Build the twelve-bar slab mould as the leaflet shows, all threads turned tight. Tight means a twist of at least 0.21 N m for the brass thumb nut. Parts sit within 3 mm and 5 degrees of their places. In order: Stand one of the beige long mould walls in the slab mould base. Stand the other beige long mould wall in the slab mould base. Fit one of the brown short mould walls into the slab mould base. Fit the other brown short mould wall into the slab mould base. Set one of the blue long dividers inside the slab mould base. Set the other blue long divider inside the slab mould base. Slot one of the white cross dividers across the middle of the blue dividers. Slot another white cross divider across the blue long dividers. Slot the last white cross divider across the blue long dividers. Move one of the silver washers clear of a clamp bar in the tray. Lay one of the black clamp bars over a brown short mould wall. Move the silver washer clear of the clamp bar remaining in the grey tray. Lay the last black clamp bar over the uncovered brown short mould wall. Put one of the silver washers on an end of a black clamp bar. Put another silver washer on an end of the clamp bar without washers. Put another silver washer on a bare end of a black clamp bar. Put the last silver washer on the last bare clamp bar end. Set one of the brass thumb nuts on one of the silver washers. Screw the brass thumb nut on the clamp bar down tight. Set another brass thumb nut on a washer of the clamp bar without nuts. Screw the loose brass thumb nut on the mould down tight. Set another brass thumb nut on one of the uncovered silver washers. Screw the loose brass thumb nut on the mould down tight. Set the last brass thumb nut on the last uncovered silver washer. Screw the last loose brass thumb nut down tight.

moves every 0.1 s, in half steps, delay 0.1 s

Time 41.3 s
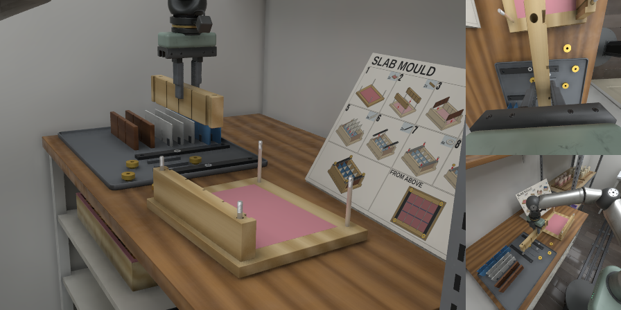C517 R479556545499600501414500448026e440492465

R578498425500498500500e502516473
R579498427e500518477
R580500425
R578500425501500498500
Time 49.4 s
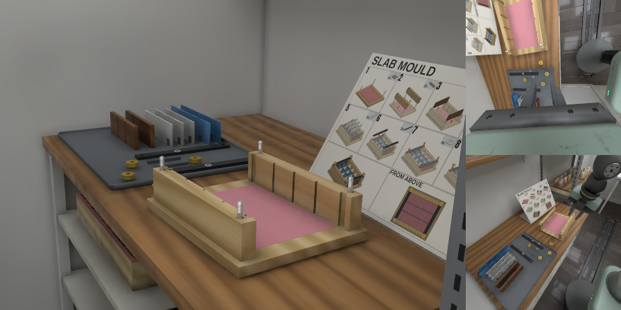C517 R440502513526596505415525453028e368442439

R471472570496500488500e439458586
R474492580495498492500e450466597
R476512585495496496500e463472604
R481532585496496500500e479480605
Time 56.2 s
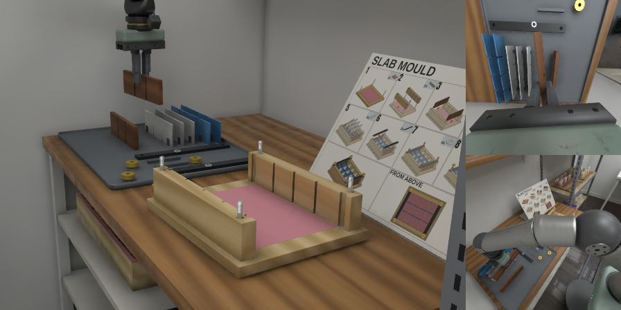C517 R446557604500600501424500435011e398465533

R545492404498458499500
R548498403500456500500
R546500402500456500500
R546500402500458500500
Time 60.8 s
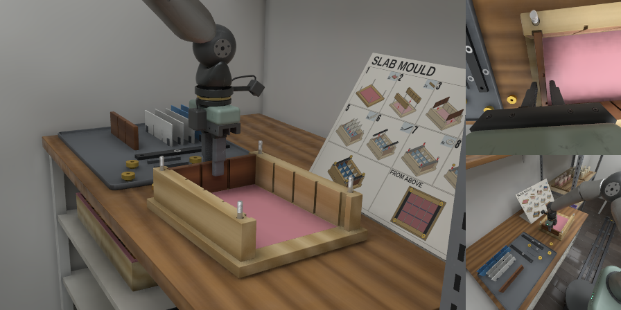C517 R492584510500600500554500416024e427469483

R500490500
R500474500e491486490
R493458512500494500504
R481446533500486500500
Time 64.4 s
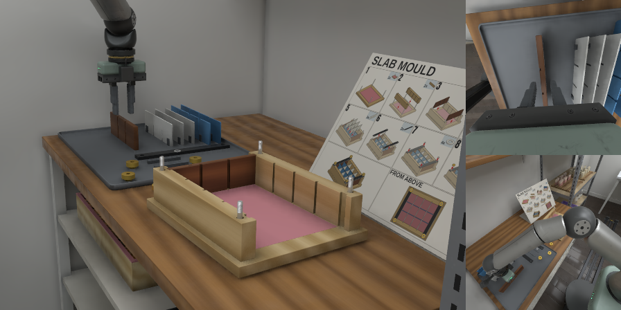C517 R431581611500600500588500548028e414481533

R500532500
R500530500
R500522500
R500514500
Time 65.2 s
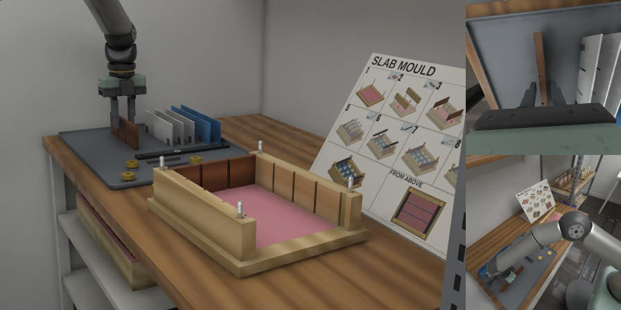C517 R431588611500600500588500548012e415484535

R500500500
hold
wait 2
R500482500
R500462500
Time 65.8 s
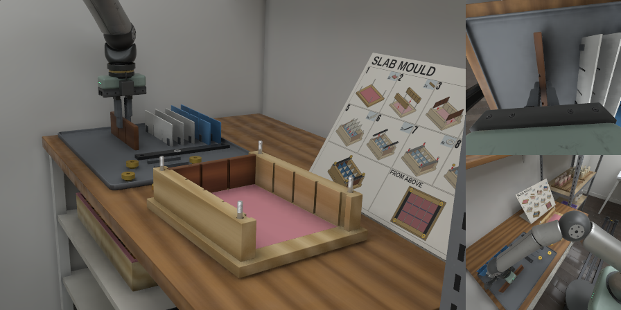C517 R431588611501600500587500548011e415484535

R500434500
R501414498
R506404489499502502500
R513410477499506502500
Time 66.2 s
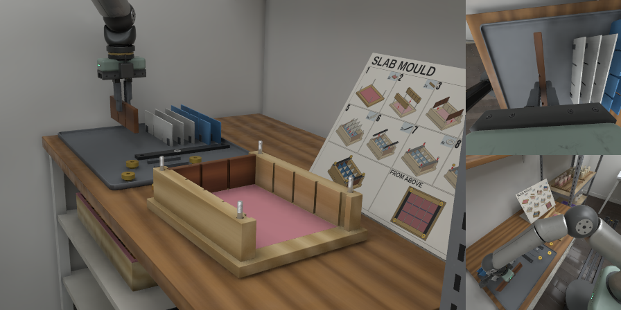C517 R432572611501600500588499548011e412475529

R528426455500512500500
R538444433500518500500
R551464417500524500500e508462434
R556482410500526500500
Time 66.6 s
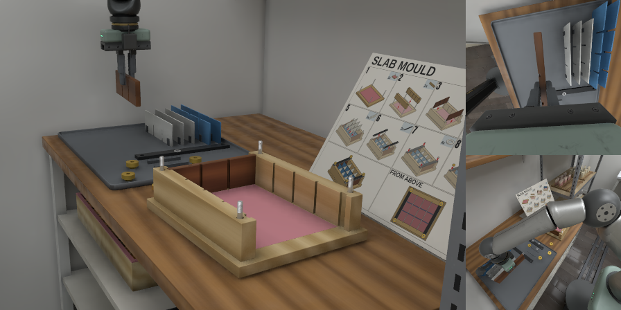C517 R439557599500600500592499538011e411465517

R557492406499526502500
R555496405499526502500
R556500408500526500500
R556500408500526500500
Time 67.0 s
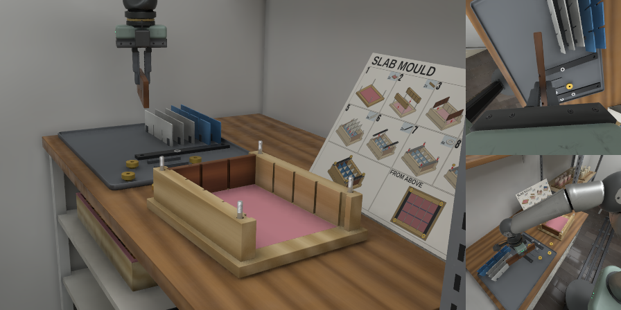C517 R451556578500600500598500519011e412459504

R557500406498526499500
R555500405498526499500
R556500408500526500500
R556500408500526500500
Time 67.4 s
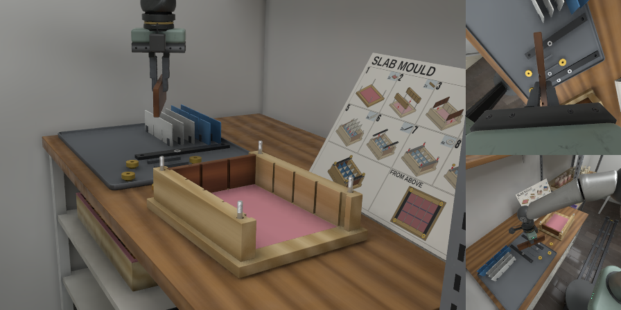C517 R464556557500600500600500498011e413456494

R557500406500526500500
R556498408500526500500e510502457
R556498408498528499500e512506457
R557500406498528499500e512506464
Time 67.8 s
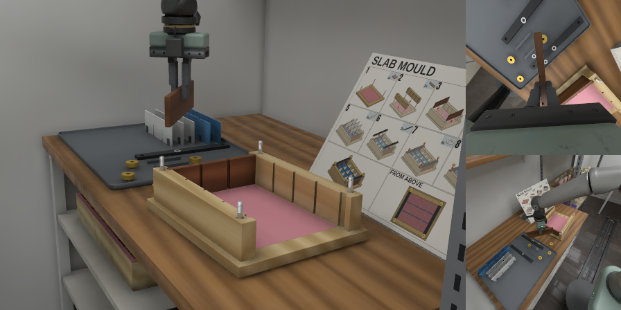C517 R477555537500600500597500478011e415456485

R555500405500526500500
R556500408500526500500
R557502406500526500500
R556500408500526500500
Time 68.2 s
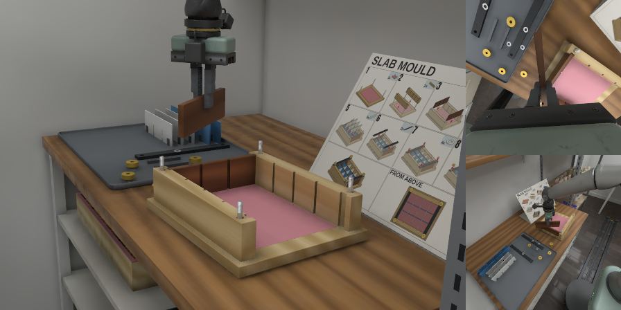C517 R488556518500600500592500460011e417458479

R555498407500526500500
R557500406498526499500
R557500406498526499500
R556500408501526498500
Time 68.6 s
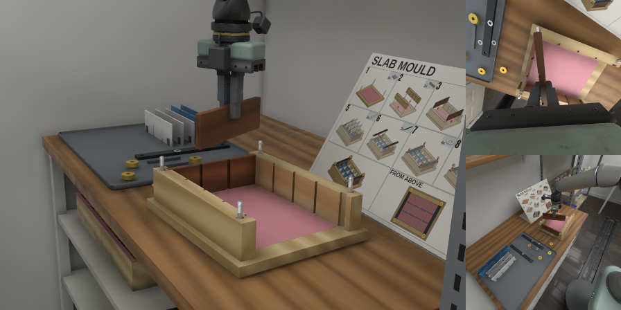C517 R501556498500600500582500443011e421463472

R555500407501526498500
R555500407500526500500
R556504408500526500500
R554510414498524499500
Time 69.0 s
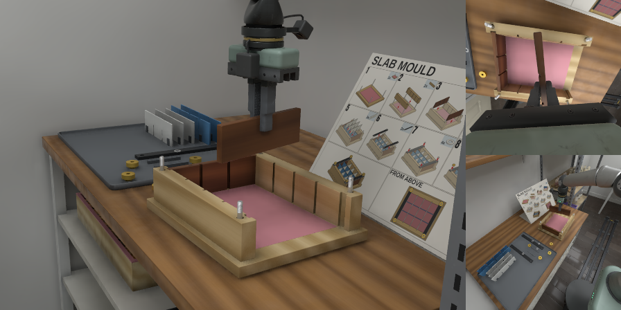C517 R513556477500600500569500427011e428471466

R546518423498522499500
R538526440500518500500
R523536462501510498500
R510540485499504497500
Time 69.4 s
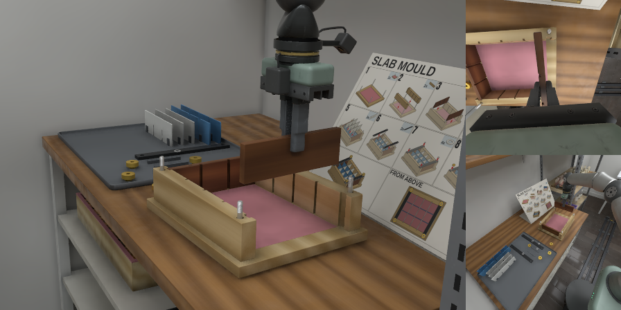C517 R525561459499600500555500416011e436486461

R501530496
R502518501500500500500
R500508500
hold
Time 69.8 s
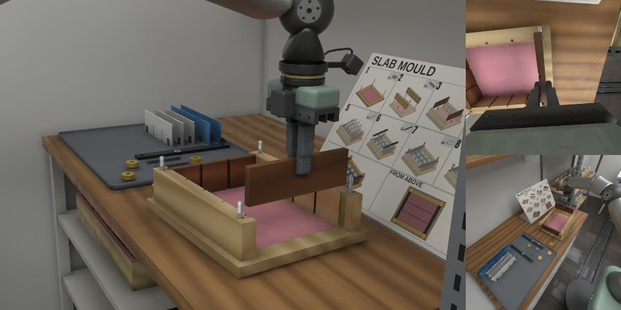C517 R525567458500600500554500416011e437488460

hold
hold
hold
R501506498
R504514495
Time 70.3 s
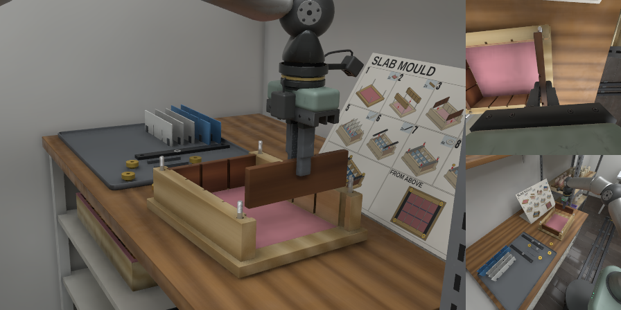C517 R525567458500600500554500416011e437488460

R504516495
R501514498
R500514500
R500522500e503510493
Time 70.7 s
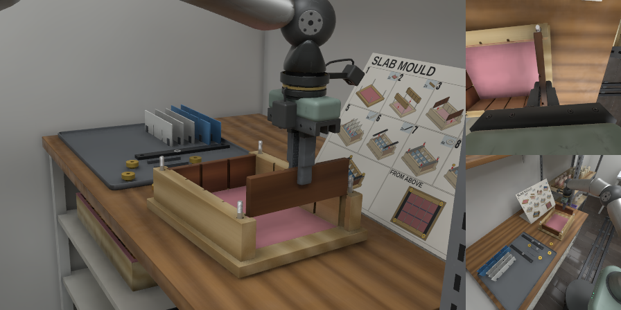C517 R526571457500600500554500416011e438490460

R500536500
R500546500
R500548500
R500542500
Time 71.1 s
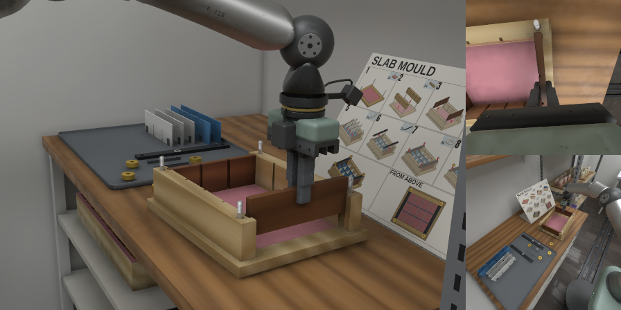C517 R526580457500600500554500416011e439494459

R500528500
R500516500
R500506500
R500502500
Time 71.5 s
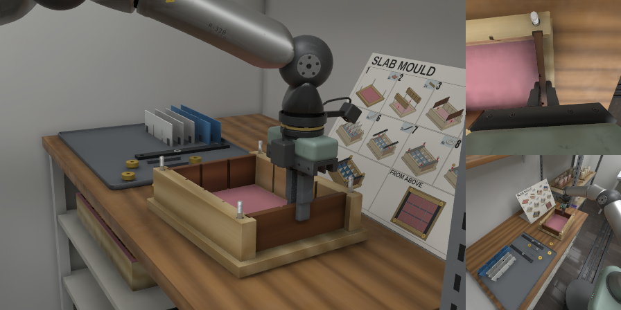C517 R526584457500600500554500416011e440497459

hold
hold
R500500500500500500513
hold
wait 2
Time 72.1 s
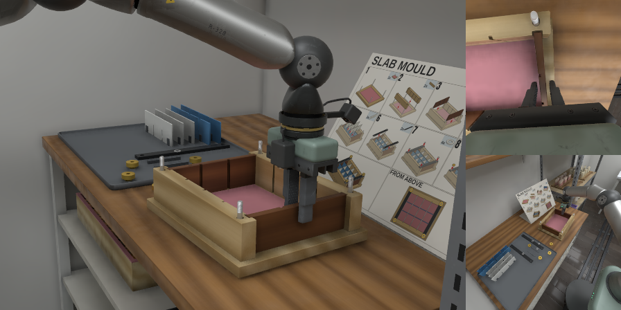C517 R526584457500600500554500416024e440497459

R500494500
R500480500
R500458500
R500438500
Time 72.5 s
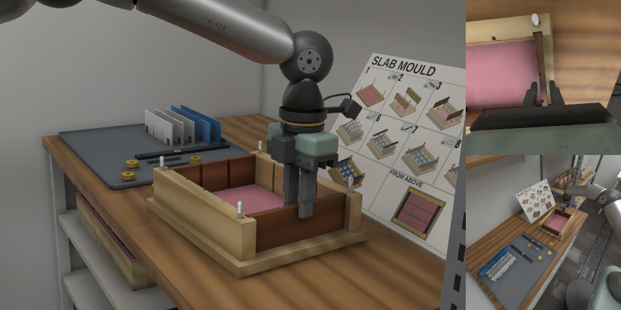C517 R526581457500600500554500416024e440496459

R500434500
R500442500
R500458500
R500472500
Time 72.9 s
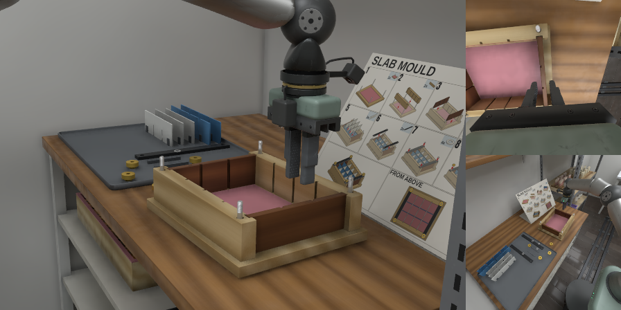C517 R526567457500600500554500416024e437489460

R500486500
R500496500
R500500500
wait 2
B500504500
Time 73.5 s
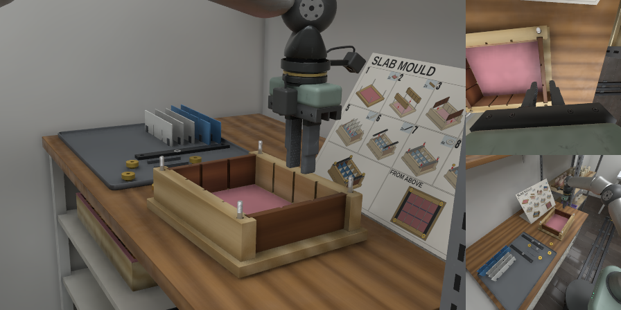C517 R526565457500600500554500416024e437489460

B500516500
B500531500
B500544500
B500551501
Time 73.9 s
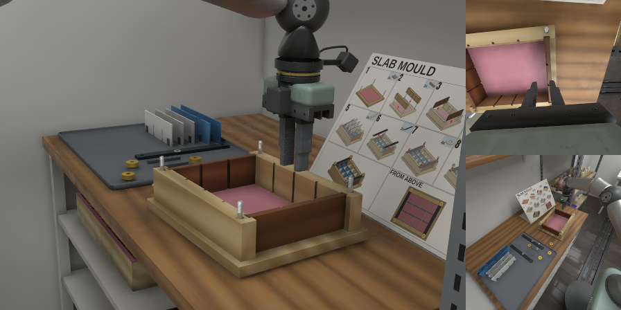C517 R523565463500600500554500416024e434489466

B500550501
B500543500
B500531500
B500515500
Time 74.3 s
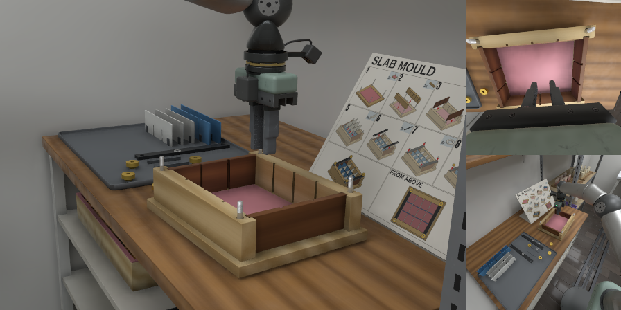C517 R511565484500600500554500416024e422489488

hold
hold
hold
hold
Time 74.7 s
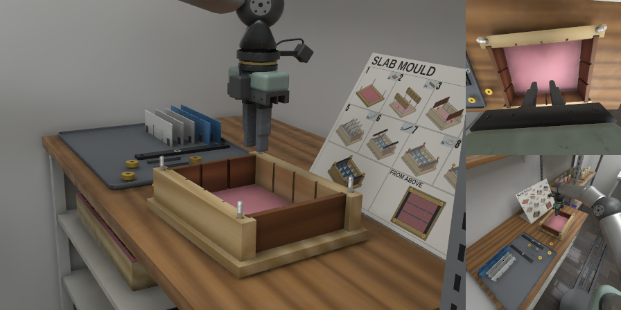C517 R510565485500600500554500416024e422489488

hold
R498500516500494500494
R495500536500488500500
R490500567500478500500
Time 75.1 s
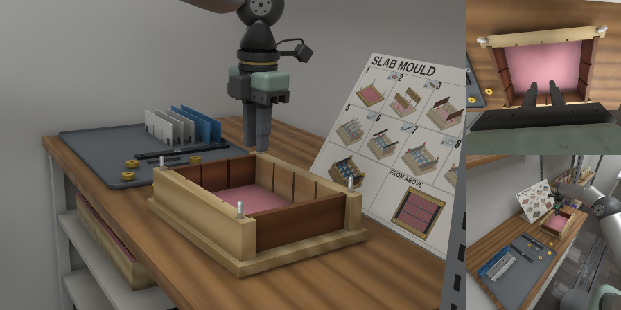C517 R510565488500600500557500418018e421487490

R486498589501470498500
R482498602501466498500
R482500604501466498500
R484502605501466498500
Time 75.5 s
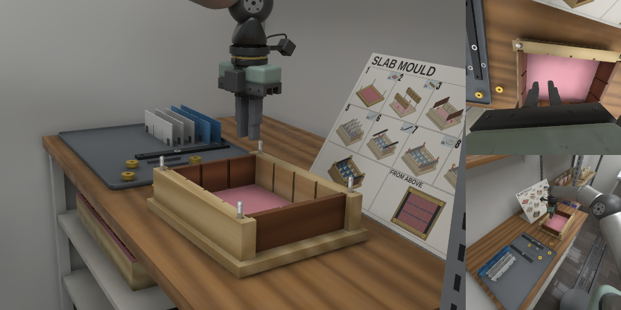C517 R507565508501600500574499433018e419481497

R484498605501464498500
R484498605500464500500
R484500605500466500500
R483502607501466498500
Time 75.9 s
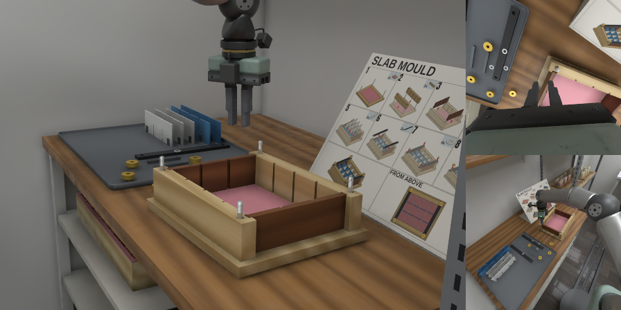C517 R503565531502600501589499455018e419480507

R482500604501464498500
R484500603501464498500
R484500605501466498500
R484500605499466497500
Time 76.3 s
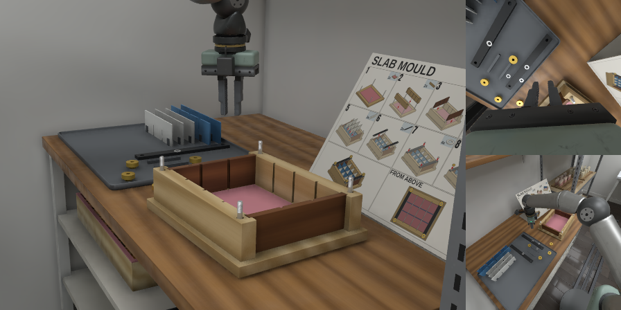C517 R499565555503600502598497481018e419481517

R484500605499464497500e504522546
R484500605501464498500
R484500603501466498500
R482500604499466497500
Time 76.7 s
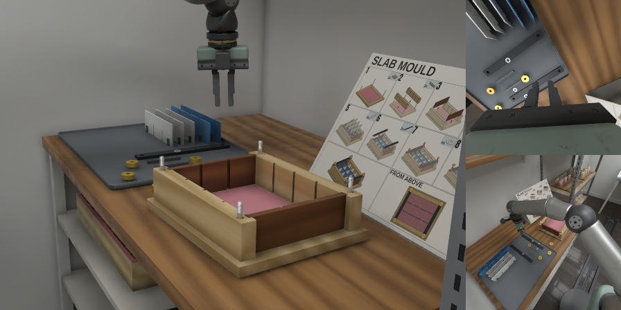C517 R495565578504600502600496508018e419487529

R484504605499466497500
R485510601499466497500
R485516597501468498500
R486526582501472498500
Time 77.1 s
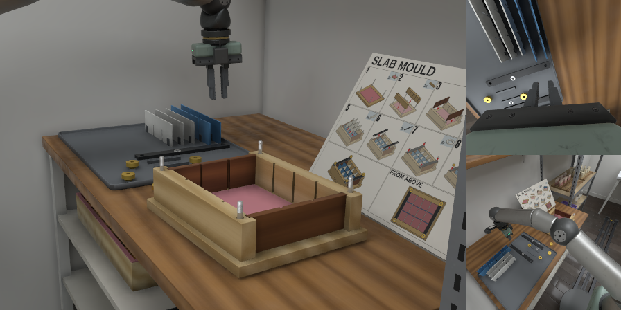C517 R491567601505600503594494534018e418498545

R491536563499478497500
R495540541501486498500
R495538524500492500500
R498528510
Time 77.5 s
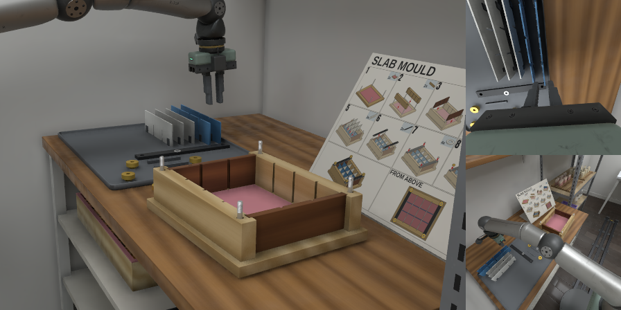C517 R489574614505600503588494548018e417509554

R500520504
hold
R500502500
hold
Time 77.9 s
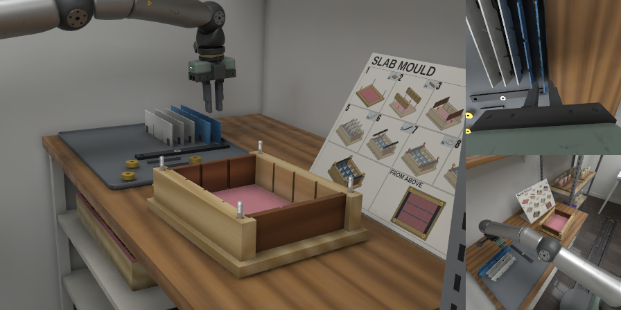C517 R489578615505600503587494548018e417511555

hold
R501514498
R501528496
R501536498
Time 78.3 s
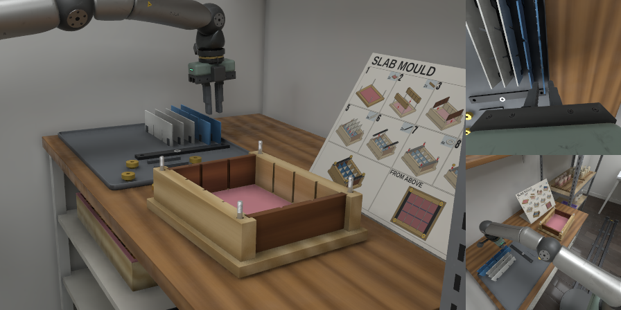C517 R489581614505600503587494548018e417512554

R501534498501500498500
R500530500
R501520498
R500512500
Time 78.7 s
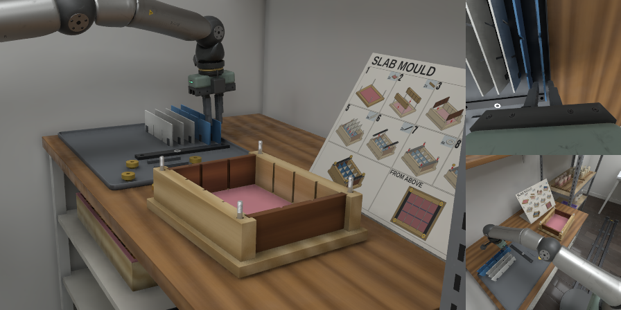C517 R489587614506600503587493548018e418514554

hold
hold
R500498500500500500482
hold
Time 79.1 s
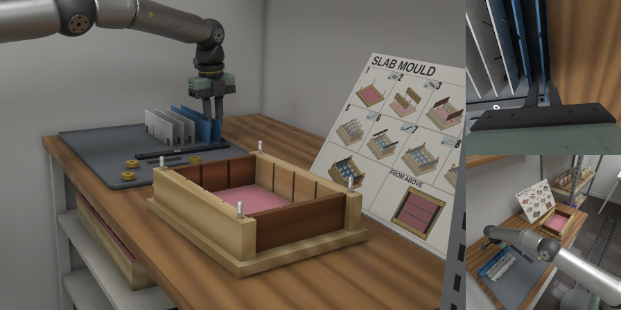C517 R489588614506600503587493548008e418514554

R500500500
hold
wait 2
R500484500
R498466499
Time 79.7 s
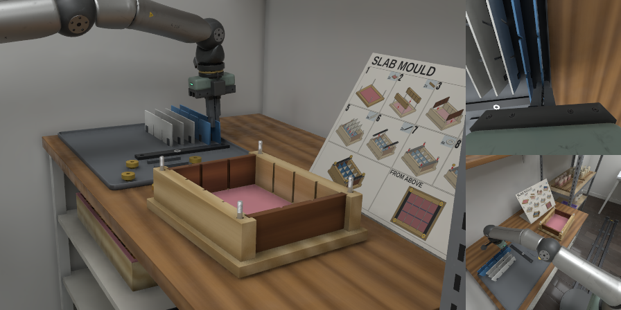C517 R489587614506600503587493548002e417514554

R498438499
R501422498
R498412493499506502500
R498410482501514503500
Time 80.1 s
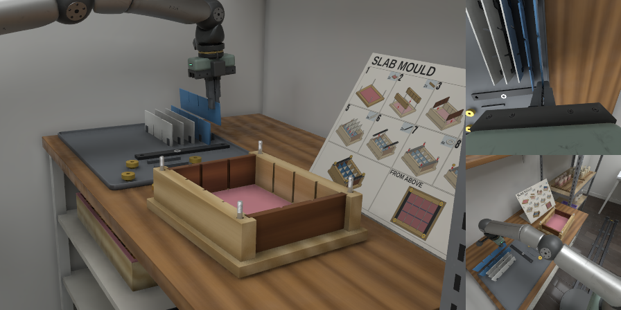C517 R489571613506600503588493547002e416506553

R501420458502534501500
R500436432503552503500
R499456412505568504500e501416423
R500476399502576505500e496426421
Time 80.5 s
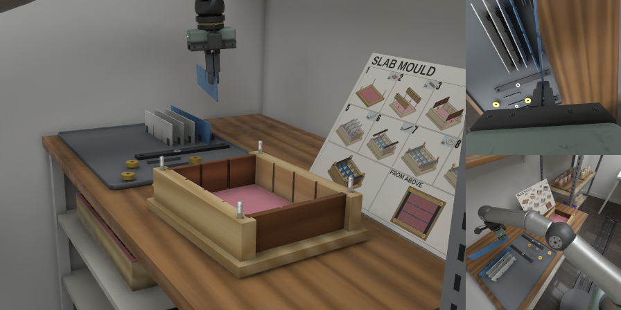C517 R489556600506600503599494511002e416488541

R499488395502580505500e490436430
R501496396503582503500
R502500394503582503500
R500500393502582505500
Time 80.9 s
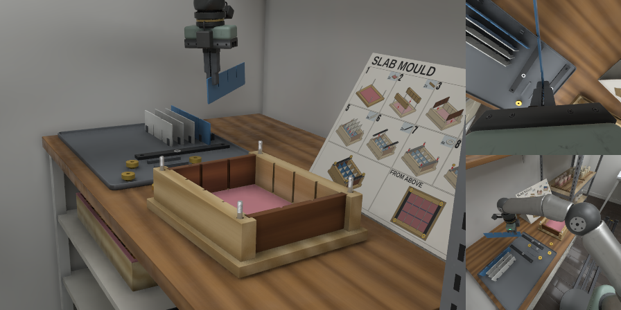C517 R489555576504600502587497450002e413475526

R500500393502582505500
R501500396501584503500
R504500394501584503500
R508498396501584503500
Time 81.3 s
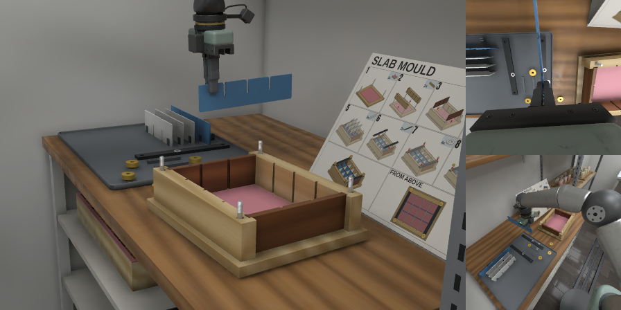C517 R489555552503600502539500408002e409467518

R511500397501584503500
R514500401501584503500
R521500401501584503500
R526500405499584502500
